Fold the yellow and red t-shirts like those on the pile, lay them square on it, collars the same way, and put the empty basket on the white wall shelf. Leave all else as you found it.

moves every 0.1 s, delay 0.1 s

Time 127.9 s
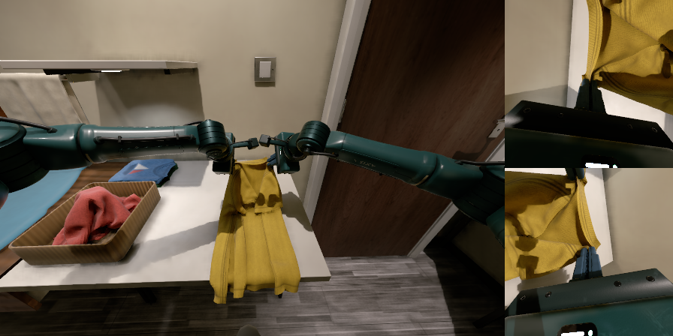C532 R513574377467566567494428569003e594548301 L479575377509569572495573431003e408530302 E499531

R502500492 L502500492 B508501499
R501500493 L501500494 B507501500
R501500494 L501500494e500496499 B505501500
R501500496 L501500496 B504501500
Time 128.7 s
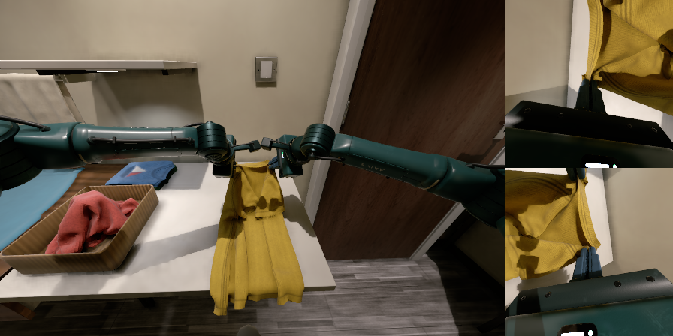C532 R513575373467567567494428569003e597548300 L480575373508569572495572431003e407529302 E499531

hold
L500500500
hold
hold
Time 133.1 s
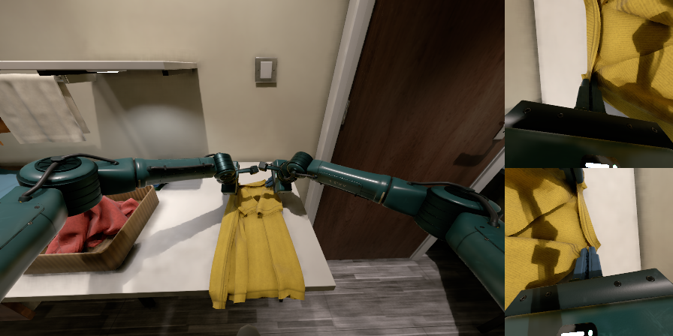C532 R513605388467575557494438578003e586561305 L480607388509578562494563422004e418547308 E499531

L500501500
L500503499499500500500
R500501500
hold
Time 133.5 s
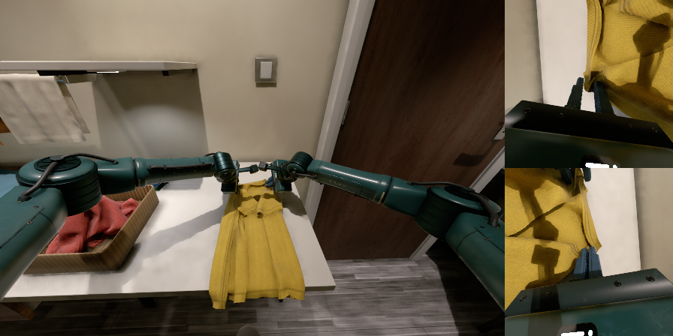C532 R513605389467575557494438578003e586561305 L480606389509578562495563423021e418547309 E499531

hold
hold
L499495497
L498486495
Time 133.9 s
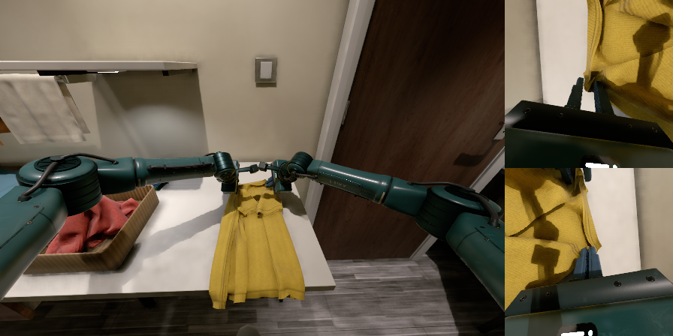C532 R513605388467575557494438578003e586561305 L480606389509578562495563422021e418547309 E499531

L498480494499498499500
L498479492498496499504
L497483490496492498500e501486500
L497487488494488497500
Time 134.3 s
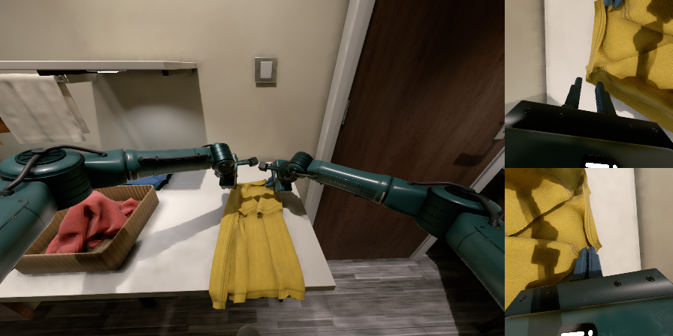C532 R513605388467575557494438578003e586561305 L479598386507579561499561421026e416543308 E499531

L498489486493486497500
L499490485493486497500
L499491484493486497500
L498493482493487497503
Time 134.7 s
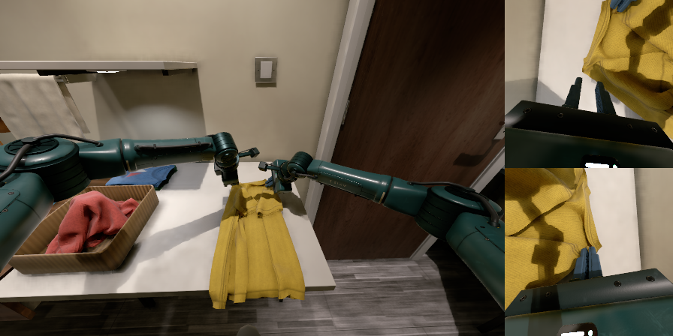C532 R513605388467575557494438578003e586561305 L478593379500585553518553417026e417538308 E499531

L499493481493487497500
L499493480493486497496
L499494480492486497500
L499495479492486497497
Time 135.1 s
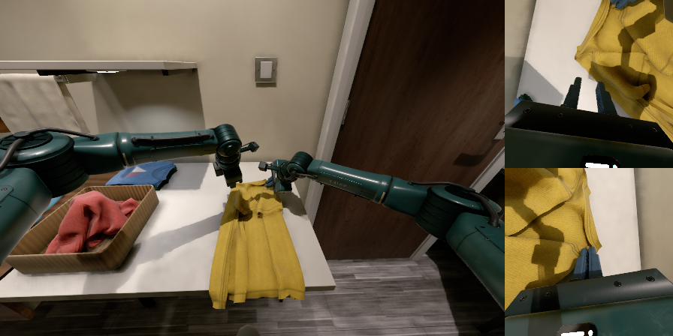C532 R513605388467575557494438578003e586561305 L477590371494590544537543417025e417536307 E499531

L500497478493486497500e501493499
L500497478493487497500
L500497478493487498500
L500499478493486497500
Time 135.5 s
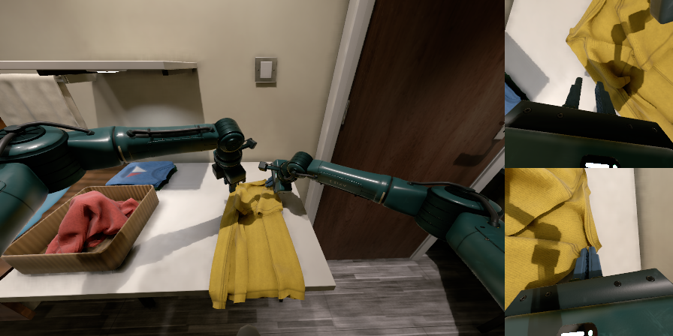C532 R513605388467575557494438578003e586561305 L477589362491594533555532423025e417534307 E499531

L500500478494486497500
L499500479495486497500
L500501478495485497500
L501502477495485497500
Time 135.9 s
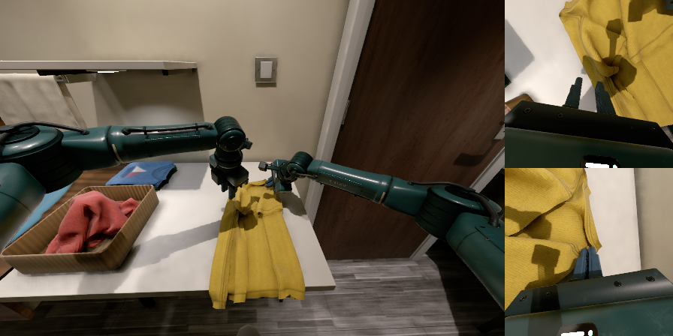C532 R513605388467575557494438578003e586561305 L477588353489597523571524434025e416534307 E499531

L502503476496486497500
L502503475496486497500e495499498
L502503474496485496500e495499498
L502504475496485496500e494500498
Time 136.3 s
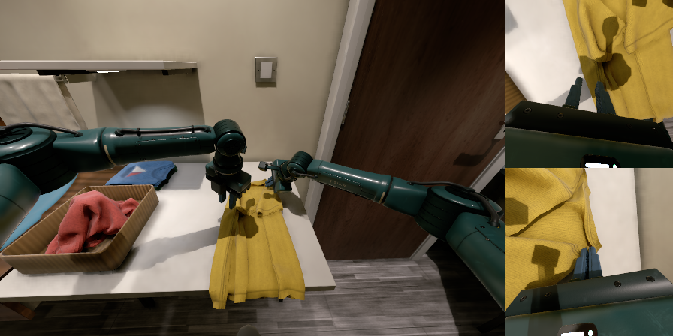C532 R513605388467575557494438578003e586561305 L478590342490598514585516449025e415534306 E499531

L502505475496485497500
L502506474496485497500
L502506474496485496500
L502506474496485496500
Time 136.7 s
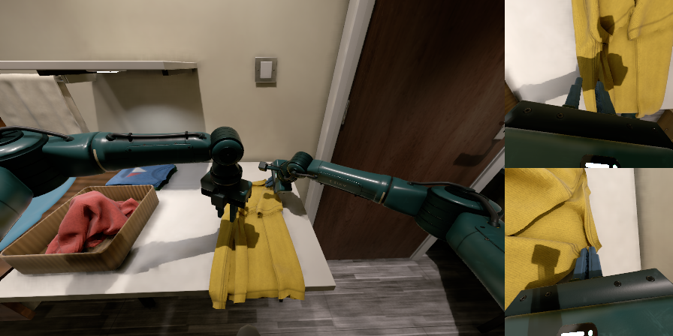C532 R513605388467575557494438578003e586561305 L479592331492599507595509469025e412535305 E499531

L503507474496486497500
L503508475496486497500
L502511477497487496500
L502514479499488497500
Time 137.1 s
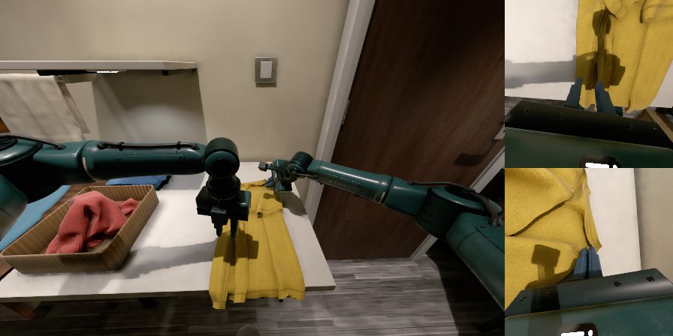C532 R513605388467575557494438578003e586561305 L480595320497600501599503489025e409537304 E499531

L502513483500491498500e494502498
L501510487500494498500
L500506494
L500503498
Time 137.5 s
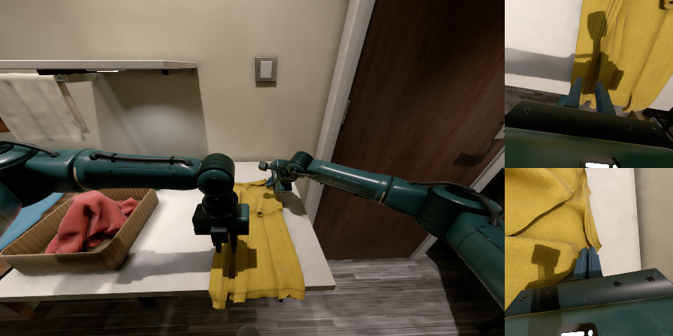C532 R513605388467575557494438578003e586561305 L480600314500600500600500501025e407538304 E499531

hold
L500500500500500500500
hold
L500502500
